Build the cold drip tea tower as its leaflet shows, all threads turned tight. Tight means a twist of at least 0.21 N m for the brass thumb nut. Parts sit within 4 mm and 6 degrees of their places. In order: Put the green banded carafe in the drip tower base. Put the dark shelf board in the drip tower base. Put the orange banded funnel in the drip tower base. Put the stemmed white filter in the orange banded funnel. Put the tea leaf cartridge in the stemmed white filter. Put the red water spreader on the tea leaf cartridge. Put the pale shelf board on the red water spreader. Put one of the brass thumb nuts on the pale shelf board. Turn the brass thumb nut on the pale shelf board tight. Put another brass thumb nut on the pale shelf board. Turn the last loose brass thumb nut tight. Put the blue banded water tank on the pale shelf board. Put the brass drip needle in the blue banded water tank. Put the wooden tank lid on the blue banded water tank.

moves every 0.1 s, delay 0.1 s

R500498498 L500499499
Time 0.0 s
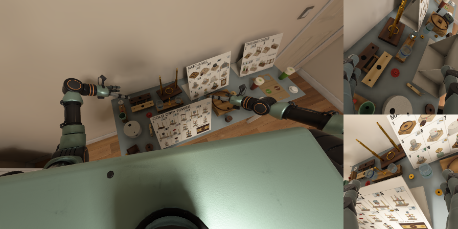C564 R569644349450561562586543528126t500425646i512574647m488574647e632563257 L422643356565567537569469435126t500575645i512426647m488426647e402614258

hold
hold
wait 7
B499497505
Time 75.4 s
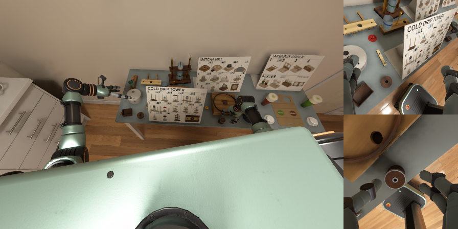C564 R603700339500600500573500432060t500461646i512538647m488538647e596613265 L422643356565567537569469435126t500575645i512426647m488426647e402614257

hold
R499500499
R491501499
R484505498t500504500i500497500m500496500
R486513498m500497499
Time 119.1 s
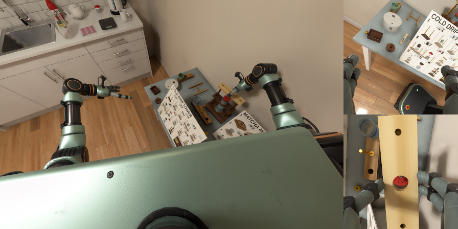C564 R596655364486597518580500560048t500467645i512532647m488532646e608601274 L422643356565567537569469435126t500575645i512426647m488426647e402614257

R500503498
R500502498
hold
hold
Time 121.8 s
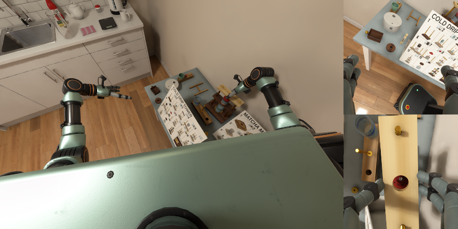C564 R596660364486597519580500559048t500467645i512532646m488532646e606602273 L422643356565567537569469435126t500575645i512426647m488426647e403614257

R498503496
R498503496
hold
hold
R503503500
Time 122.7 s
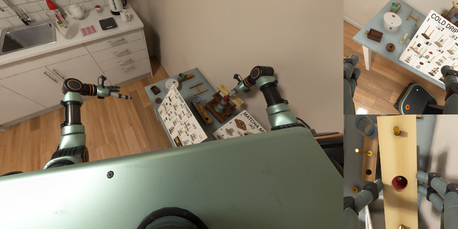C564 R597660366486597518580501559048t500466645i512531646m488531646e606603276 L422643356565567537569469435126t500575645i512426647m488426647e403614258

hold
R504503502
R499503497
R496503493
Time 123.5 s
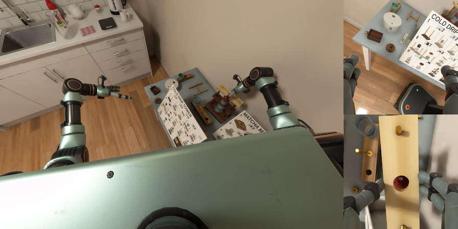C564 R596660364486597519580500559048t500469645i512533646m488533646e606603273 L422643356565567537569469435126t500575645i512426647m488426647e402614257

hold
R500503498
R501502500
R501502500
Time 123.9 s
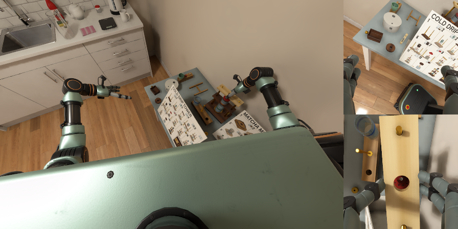C564 R596660364486597518580500559048t500469645i512534646m488533646e606603273 L422643356565567537569469435126t500575645i512426647m488426647e402614257

hold
hold
R501500500
hold
hold
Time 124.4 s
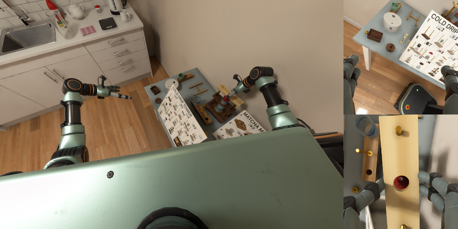C564 R596660365486597518580501559048t500469645i512533646m488533646e606603274 L422643356565567537569469435126t500575645i512426647m488426647e403614258

R500500499 L500499499
R500499499
hold
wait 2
R500499499
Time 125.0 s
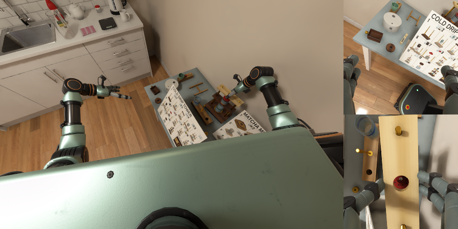C564 R596660364486597518580501559049t500467645i512533647m488533646e605603274 L422643356565567537569469435126t500575645i512426647m488426647e402614257

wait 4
Rt500515496i500487497m500487497
Rt500501500i500499500m500499500
Rt500499500i500501500m500501500
Rt500498500i500503500m500503500
Rt500497500i500504500m500504500
Rt500493500i500507500m500507500
Rt500493500i500505500m500505500
hold
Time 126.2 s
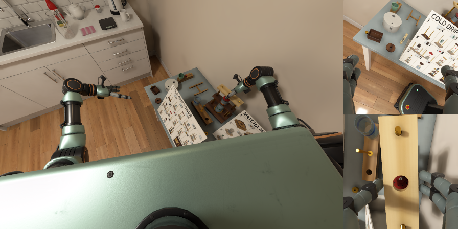C564 R596660364486597518580501559058t500463645i512538647m488538647e605603274 L422643356565567537569469435126t500575645i512426647m488426647e402614257

hold
hold
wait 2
R500491499
R500482499t500504500i500496500m500496500
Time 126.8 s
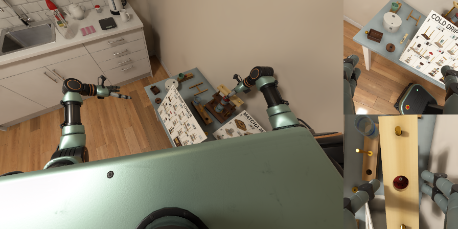C564 R596660364486597518580501559066t500458645i512541647m488540647e605603274 L422643356565567537569469435126t500575645i512426647m488426647e402614257

R499471497t500507500i500494500m500494500
R495467493500499500500t500508500
R485478481501495497500t500502500i500497500m500497500
R474495469501491493500t500505500i500495500m500495500
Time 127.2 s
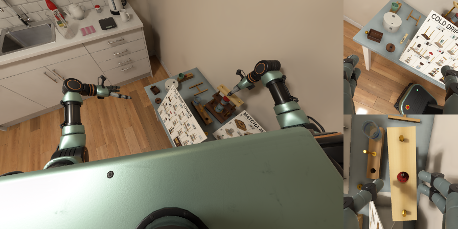C564 R593648361487597518579499561054t500465645i512535647m488535647e611598272 L422643356565567537569469435126t500575645i512426647m488426647e402614257

R467510459502488491500i500495500m500495500
R466516455502488491500t500503500i500498500m500498500
R469523453503489492500t500513497i500490498m500490498
R473528453504491494500t500501500i500499500m500499500
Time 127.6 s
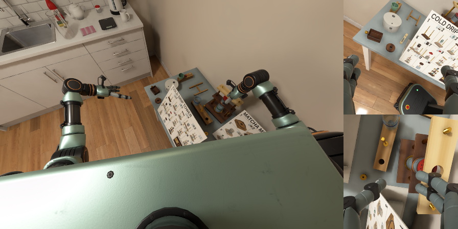C564 R582653347496598519568489572046t500468645i512532647m488532647e612601262 L422643356565567537569469435126t500575645i512426647m488426647e402614257

R478530455505492495500t500506499i500494499m500494499
R479532455505492495500t500495502i500503501m500503501
R479533454505493495500t500496501
R480532456504494495500
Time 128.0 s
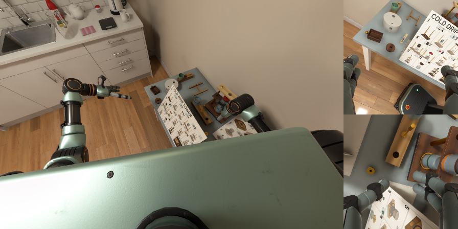C564 R572666329501596526558478578039t500472645i512528646m488528646e606607243 L422643356565567537569469435126t500575645i512426647m488426647e402614257

R481535458502495496500i500501500
R483539463500497497500
R490546478493499499500
R496553491485500501500
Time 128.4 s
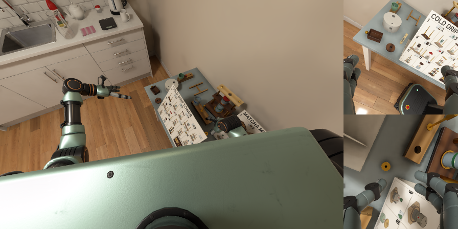C564 R566682313504596528552474581044t500469645i512530647m488530647e589614223 L422643356565567537569469435126t500575645i512426647m488426647e403614258

R499551501483500503500
R500548501484500503500
R501536500488500503500
R500526499491500502500
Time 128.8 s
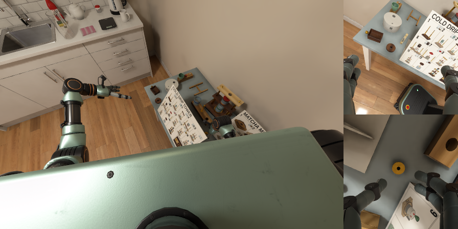C564 R565703312501600506553495585044t500469645i512530647m488530647e578621231 L422643356565567537569469435126t500575645i512426647m488426647e402614257

R501513498
hold
R500500499500500500500
R500499500
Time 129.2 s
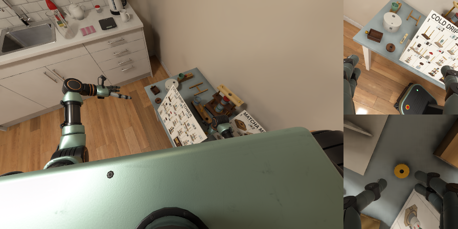C564 R565708312500600500553500585044t500469645i512530647m488530647e576623238 L422643356565567537569469435126t500575645i512426647m488426647e403614258

R500501501t500503500i500497500m500497500
R498510503t500505499i500496499m500496499
R496519504t500503500i500497500m500497500
R497521502t500506499i500495499m500495499
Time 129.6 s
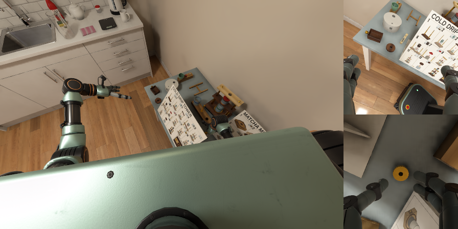C564 R564711313500600500553500585038t500472645i512527646m488527646e575623238 L422643356565567537569469435126t500575645i512426647m488426647e402614258

R500517501t500499500i500501500m500501500
R500511499t500499500i500501500m500501500
Rt500498501m500501501
hold
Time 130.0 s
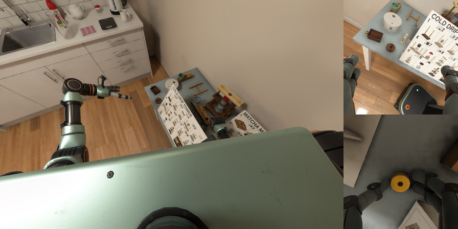C564 R564717313500600500553500585037t500473645i512527646m488527647e572624242 L422643356565567537569469435126t500575645i512426647m488426647e403614258

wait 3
R501499500
R502500500
hold
hold
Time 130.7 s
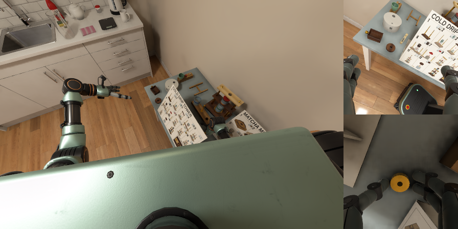C564 R564717313500600500553500585037t500473646i512527646m488526647e572624242 L422643356565567537569469435126t500575645i512426647m488426647e403614258

hold
R500499499t500506500i500496501m500494500
hold
Rt500506500i500496501m500494500
Rt500506500i500494500m500494500
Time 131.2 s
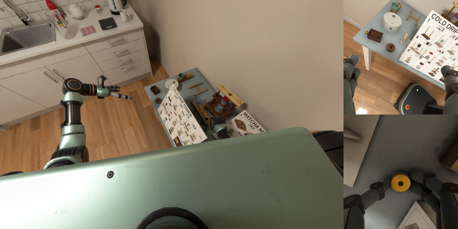C564 R564717313500600500553500585027t500478646i512523647m488521647e572624242 L422643356565567537569469435126t500575645i512426647m488426647e403614258

Rt500506500i500494500m500494500
Rt500501500i500494500m500499500
Rt500504499i500497499m500497499
Rt500508497i500495498m500494498
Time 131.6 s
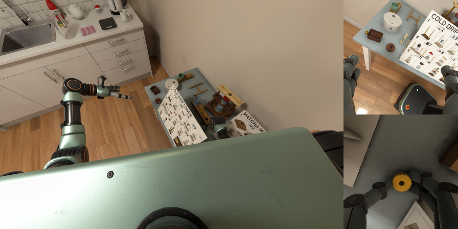C564 R564717313500600500553500585023t500479646i512520648m488519647e572624242 L422643356565567537569469435126t500575645i512426647m488426647e403614258

Rt500513495i500492497m500491497
Rt500513495i500491497m500490497
hold
hold
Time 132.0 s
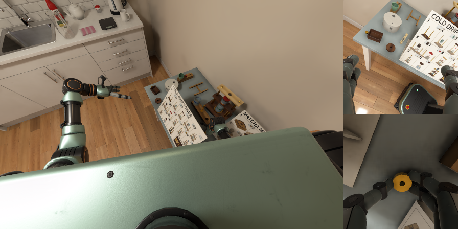C564 R564717313500600500553500585021t500481646i512520647m488518647e572624242 L422643356565567537569469435126t500575645i512426647m488426647e403614258

R500489499
R500478499
R500469499503500499500
R500464498506500499500
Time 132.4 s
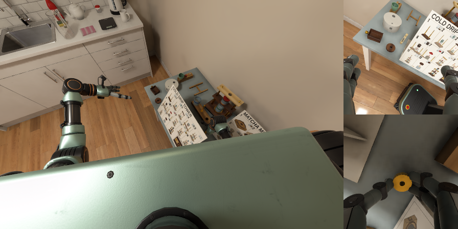C564 R564711313500600500553500585021t500481646i512520647m488518647e573624240 L422643356565567537569469435126t500575645i512426647m488426647e403614257

R500455498510500499500
R501447498514500498500
R501444500517500497500
R503442505518499497500
